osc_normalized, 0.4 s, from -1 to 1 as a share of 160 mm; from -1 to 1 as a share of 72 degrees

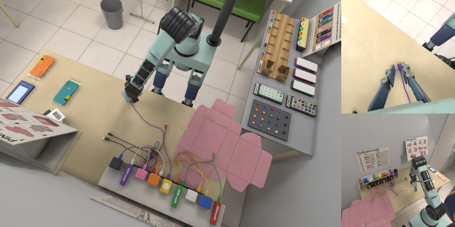R 380 -212 48, -20 -28 -94, -80 59 -1, 22. Base. Camera 819 102 1105, -38 -4 -92, -34 93 10

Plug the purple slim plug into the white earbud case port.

[0.007, 0.016, -0.039, 0.000, 0.000, -0.011, 0.68, 0.000, 0.000, 0.000]
